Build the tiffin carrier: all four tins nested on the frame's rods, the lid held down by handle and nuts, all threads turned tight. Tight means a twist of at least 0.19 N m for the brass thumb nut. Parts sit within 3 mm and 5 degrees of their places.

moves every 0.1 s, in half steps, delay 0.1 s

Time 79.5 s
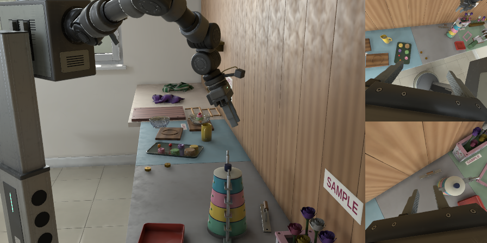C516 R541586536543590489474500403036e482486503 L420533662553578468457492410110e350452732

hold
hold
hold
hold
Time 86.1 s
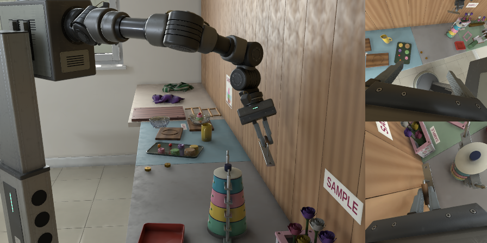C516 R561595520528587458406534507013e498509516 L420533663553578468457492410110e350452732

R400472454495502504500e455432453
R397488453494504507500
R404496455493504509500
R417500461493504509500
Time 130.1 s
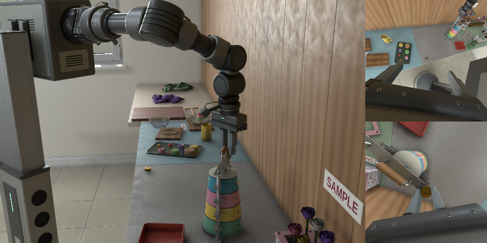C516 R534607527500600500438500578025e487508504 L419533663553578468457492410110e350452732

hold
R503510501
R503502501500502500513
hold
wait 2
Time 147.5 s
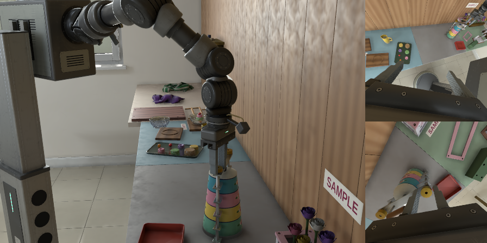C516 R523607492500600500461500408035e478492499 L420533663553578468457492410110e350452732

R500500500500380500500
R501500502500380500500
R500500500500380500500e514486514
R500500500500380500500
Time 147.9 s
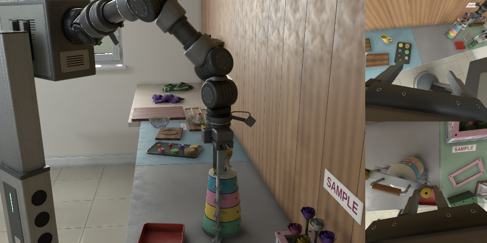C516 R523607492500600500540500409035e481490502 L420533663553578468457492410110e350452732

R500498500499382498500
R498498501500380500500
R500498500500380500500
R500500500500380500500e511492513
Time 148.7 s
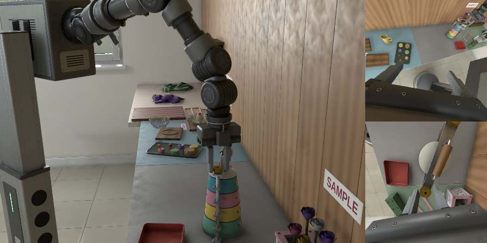C516 R523607492500600500591500541035e487485508 L420533663553578468457492410110e350452732

hold
hold
R500498500500500500465
hold
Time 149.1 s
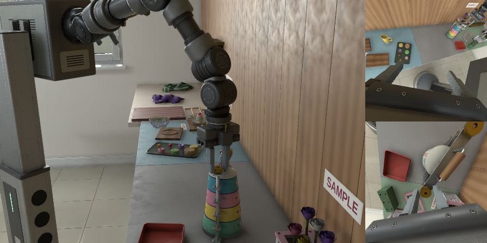C516 R523607492500600500588500548033e487485509 L420533663553578468457492410110e350452732

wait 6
R503500501
hold
hold
R503500501500544500500
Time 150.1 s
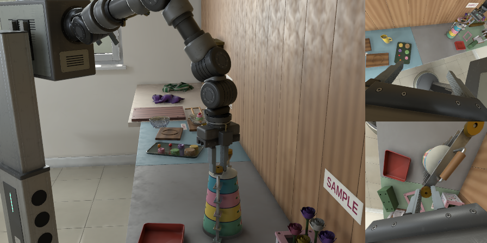C516 R523607492500600500588500548025e487485509 L420533663553578468457492410110e350452732

R503500501500590500500
R503500501500616500500
R500500500502618499500e479510478
R500500500502618499500
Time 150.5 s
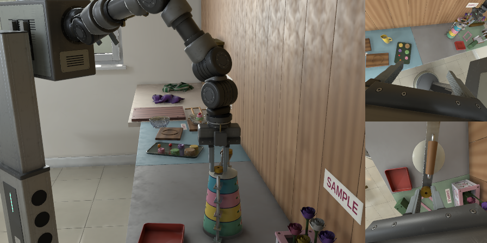C516 R523607492500600500598500483025e485487506 L420533663553578468457492410110e350452732

R500500500500618500500
R501500502500620500500
R501500502500618500500e482516481
R499500503500618500500
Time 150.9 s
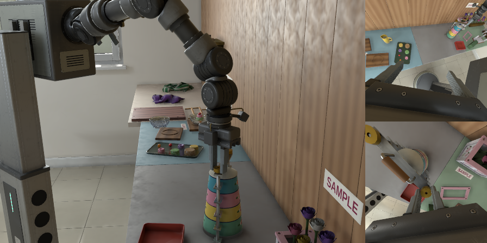C516 R523607492500600500556500417025e481489502 L420533663553578468457492410110e350452732

R499500503500618500500
R499500503500618500500
R499500503500618500500
R499500503500618500500e483520483
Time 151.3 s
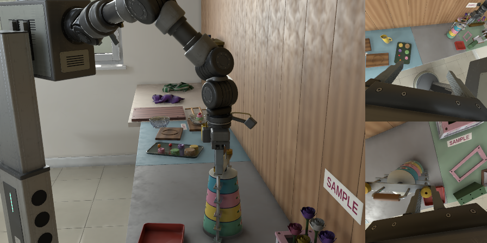C516 R523607492500600500479500402025e479492499 L420533663553578468457492410110e350452732

R499500503500618500500
R499500503500618500500
R499500503500618500500
R499500503500618500500
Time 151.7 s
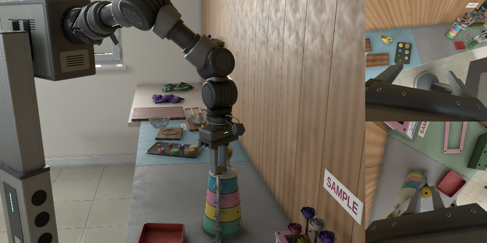C516 R523607491500600500415500447025e476496497 L420533663553578468457492410110e350452732

R499500503500616500500e484522487
R499500503500618500500
R499500503500618500500
R499500503500618500500
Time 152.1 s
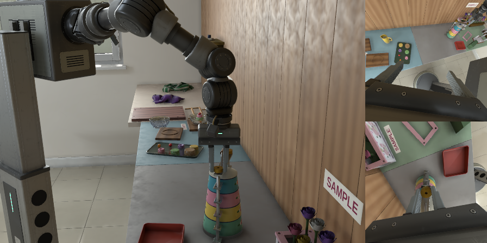C516 R523607491500600500403500524025e473500494 L420533662553578468457492410110e350452732

R501500504500618500500e484528487
R501500504500618500500
R501500504500618500500
R501500502499616498500
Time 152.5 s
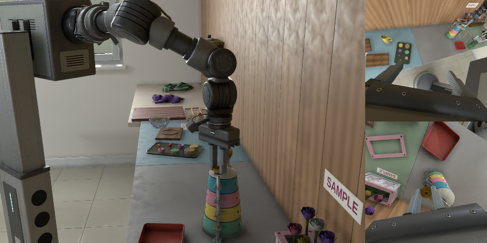C516 R523607492500600500449500586025e471505492 L420533663553578468457492410110e350452732

R501500502499618498500
R501500502500618500500
R501500502500618500500e490530495
R501500502500618500500
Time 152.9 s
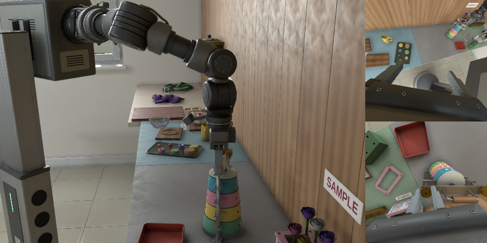C516 R523607492500600500526500596025e469510491 L420533663553578468457492410110e350452732

R501500502500618500500
R501500502500618500500
R501500502500610500500e495530498
R501500502500572500500
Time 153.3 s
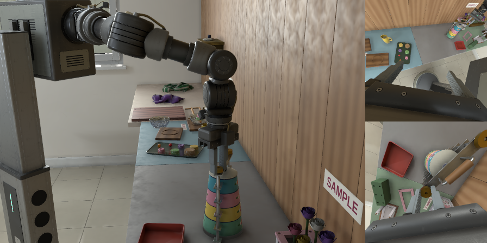C516 R523607492500600500587500549025e467515490 L420533663553578468457492410110e350452732

R501500502500532500510
hold
hold
hold
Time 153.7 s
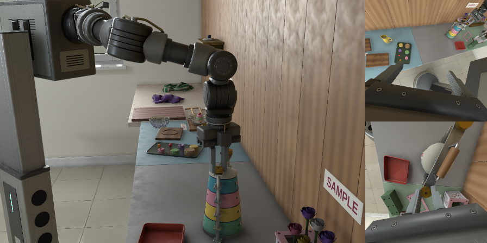C516 R523607492500600500593500537035e467516490 L420533663553578468457492410110e350452732

R500500500
hold
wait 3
R497500499
hold
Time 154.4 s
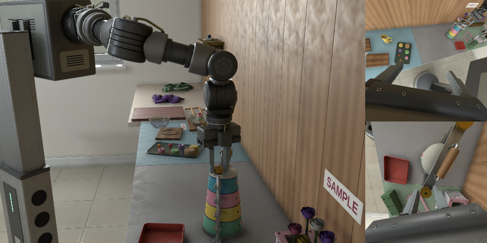C516 R523607492500600500593500537035e467516490 L420533663553578468457492410110e350452732

hold
hold
hold
R500500500500492500500
R502500499500456500500
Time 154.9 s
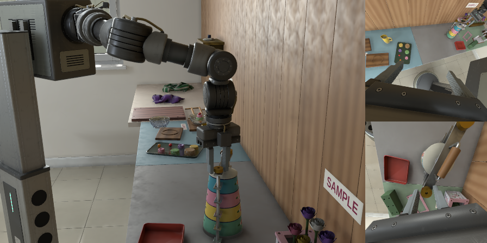C516 R523607492500600500592500538035e466516490 L420533663553578468457492410110e350452732

R500500500500414500500
R500500500500390500500
R498498501500384500500e507476502
R500498500500382500500
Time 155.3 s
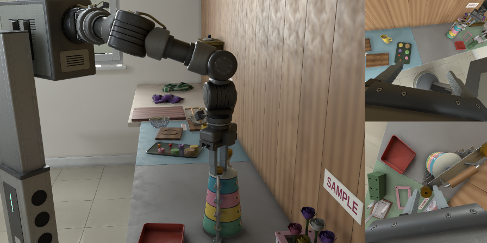C516 R523607492500600500550500587035e468512491 L420533663553578468457492410110e350452732

R500498500500382500500
R500500500500382500500
R500500500500382500500
R500500500500382500500e508480505
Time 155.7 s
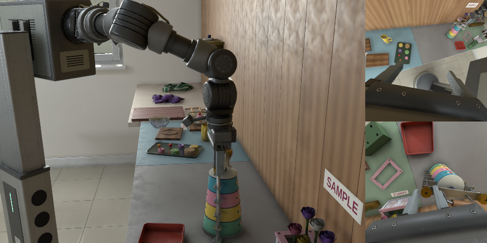C516 R523607492500600500473500596035e470506492 L420533663553578468457492410110e350452732

R500498500499382498500
R501498502499382498500
R498500501500382500500
R498500501500382500500
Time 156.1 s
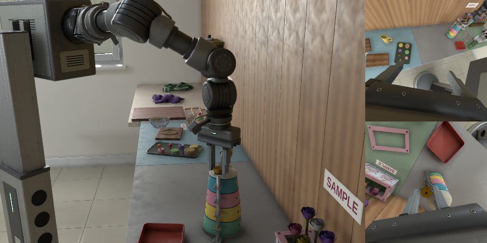C516 R523607492500600500412500548035e472501494 L420533663553578468457492410110e350452732

R500500500500382500500
R500500500500382500500e512480510
R500500500500382500500
R500498500500382500500
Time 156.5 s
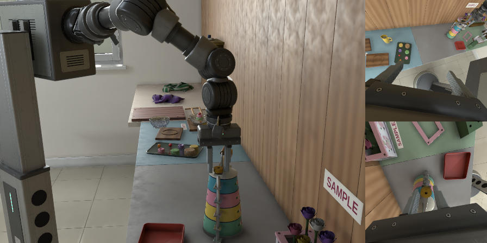C516 R523607492500600500405500470035e475497496 L420533663553578468457492410110e350452732

R500498500500382500500
R500500500500382500500e511484511
R500500500500382500500
R501500502500382500500
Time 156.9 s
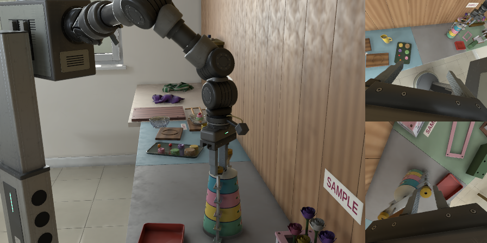C516 R523607492500600500455500410035e478494498 L420533663553578468457492410110e350452732

R500498500500382500500
R500500500502382499500
R498500501502382499500
R498500501499382498500e511488511
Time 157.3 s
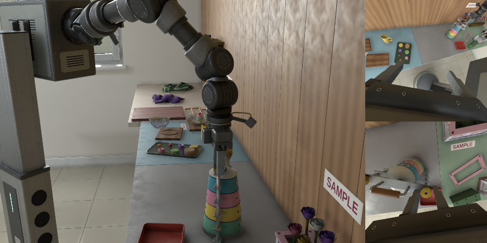C516 R523607492500600500533500406035e481490502 L420533663553578468457492410110e350452732

R500498500499382498500
R499498498500382500500
R499500498500382500500
R500500500500382500500
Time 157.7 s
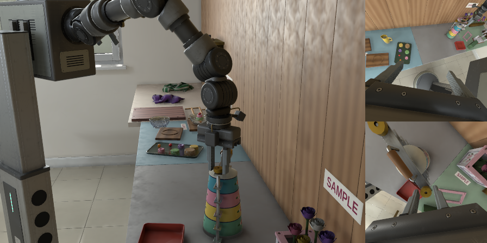C516 R523607491500600500591500458035e484487505 L420533663553578468457492410110e350452732

R500500500500382500500e514492514
R501498502500384500500
R500498500500390500500
R498500501500426500500
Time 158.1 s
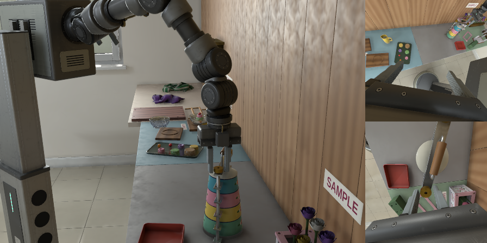C516 R523607492500600500594500535035e487486508 L420533663553578468457492410110e350452732

R498500501500468500500
hold
R500500500500500500465
hold
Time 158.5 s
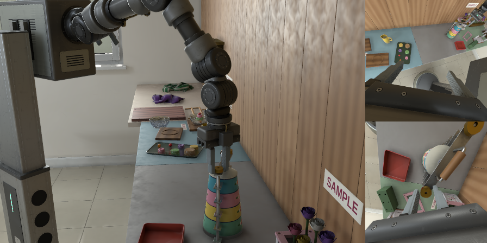C516 R523607492500600500588500548035e487485509 L420533663553578468457492410110e350452732

hold
R500498500
hold
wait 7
R501498502500544500500
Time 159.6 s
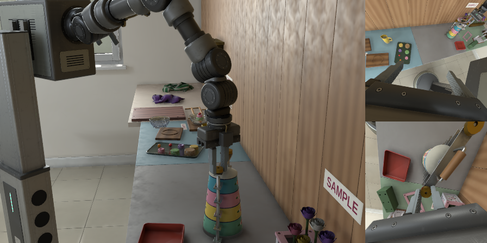C516 R523607492500600500588500547025e487485509 L420533663553578468457492410110e350452732

R501498502500590500500
R500498500500616500500e482508481
R500498500500618500500
R500496500500616500500
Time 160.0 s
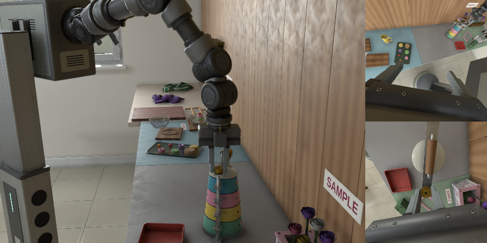C516 R523607492500600500598500482025e485487506 L420533663553578468457492410110e350452732

R500496500500618500500
R500496500500618500500e481516479
R500496500500618500500
R501496502500618500500
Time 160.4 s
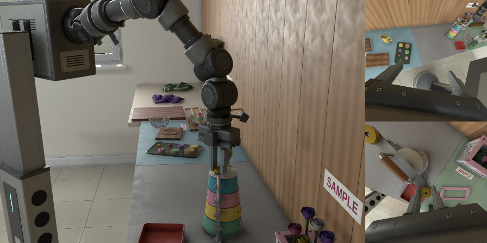C516 R523607492500600500556500417025e481489502 L420533663553578468457492410110e350452732

R498496501500618500500
R499496503500618500500
R499496503500618500500
R498496501500618500500e480518482
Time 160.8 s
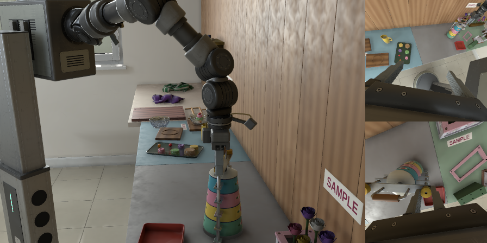C516 R523607492500600500479500402025e479492500 L420533663553578468457492410110e350452732

R498496501500618500500
R498496501500618500500
R498496501500618500500
R498496501500618500500
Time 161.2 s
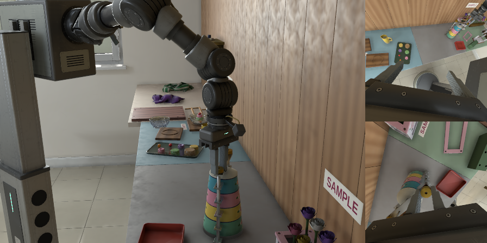C516 R523607492500600500415500447025e476496497 L420533663553578468457492410110e350452732

R498496501500618500500e484520487
R498496501500618500500
R498496501500618500500
R498496501500618500500e488524490
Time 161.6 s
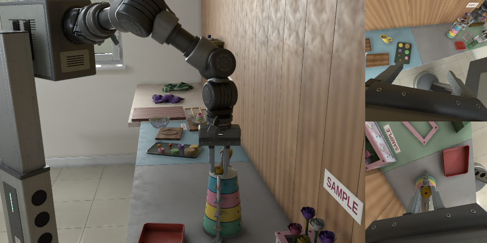C516 R523607492500600500403500523025e473500494 L420533663553578468457492410110e350452732

R498496501500618500500
R498496501500618500500
R498496501500618500500
R498496501500618500500e485530489
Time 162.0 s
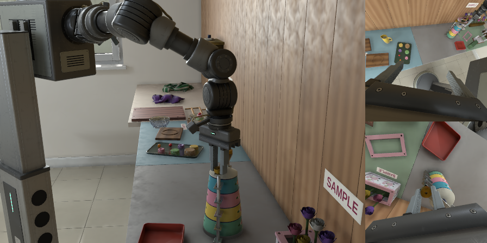C516 R523607492500600500449500586025e471504493 L420533663553578468457492410110e350452732

R498496501500618500500
R498496501500618500500
R498496501500618500500
R498496501500618500500
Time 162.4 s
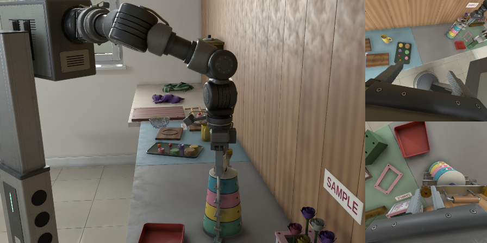C516 R523607492500600500526500596025e469510491 L420533663553578468457492410110e350452732

R498496501500618500500
R498496501500616500500e492528496
R498496501500610500500
R498496501500574500500
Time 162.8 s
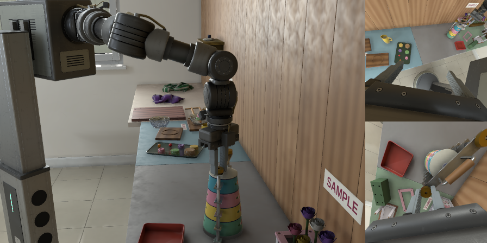C516 R523607491500600500587500550025e467515490 L420533663553578468457492410110e350452732

R498496501500534500510
R498498501
hold
hold
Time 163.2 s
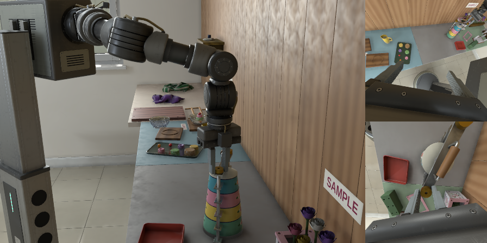C516 R523607492500600500593500536035e467516490 L420533663553578468457492410110e350452732

hold
hold
hold
hold
hold
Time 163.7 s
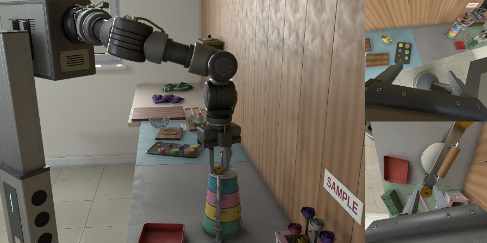C516 R523607492500600500593500537035e467516490 L420533663553578468457492410110e350452732

R499500503
hold
hold
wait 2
R501500497500492500500
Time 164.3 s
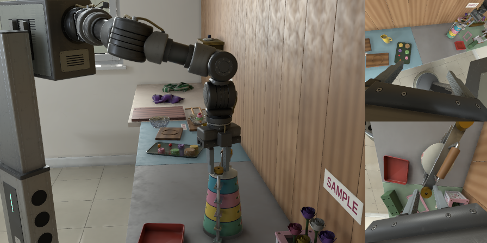C516 R523607492500600500593500537035e467516490 L420533663553578468457492410110e350452732

R501500497500454500500
R500500500500410500500
R501498502500384500500e506476504
R501498502500380500500
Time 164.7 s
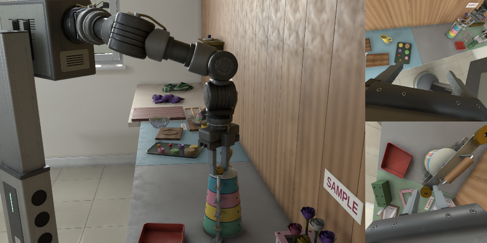C516 R523607492500600500564500577035e468513491 L420533663553578468457492410110e350452732

R500498500500380500500
R498500501500378500500
R500500500500378500500e507476502
R500500500499378498500
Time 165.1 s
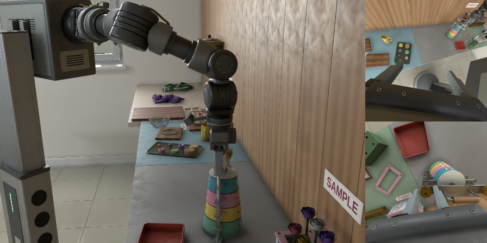C516 R523607492500600500487500599035e470507492 L420533663553578468457492410110e350452732

R500498500500378500500
R500498500500378500500
R500500500500378500500
R500500500500378500500e509478507
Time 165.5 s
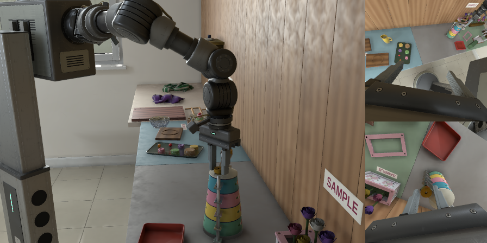C516 R524607492500600500419500558035e472502494 L420533663553578468457492410110e350452732

R498500501500378500500
R500500500500378500500
R500500500500376500500
R500498500500378500500
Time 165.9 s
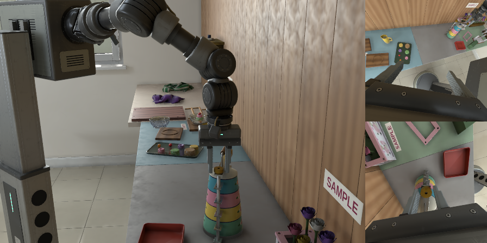C516 R524607492500600500402500479035e475498496 L420533663553578468457492410110e350452732

R498498501500380500500e510484509
R500498500500378500500
R500500500500378500500
R498500501500378500500
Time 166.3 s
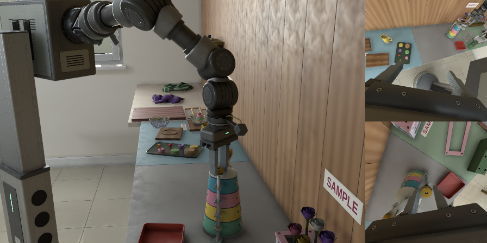C516 R523607491500600500449500414035e478494498 L420533663553578468457492410110e350452732

R501500502502376499500
R500500500500378500500
R500498500500378500500e511486513
R500498500499378498500
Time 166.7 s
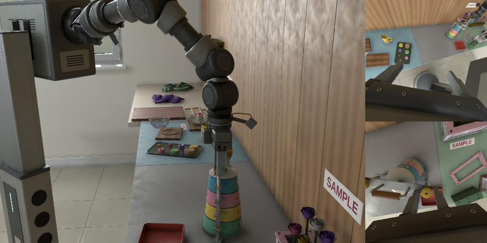C516 R523607492500600500529500404035e481491502 L420533663553578468457492410110e350452732

R500498500502378499500
R497500499500386500500
R500500500500424500500
hold
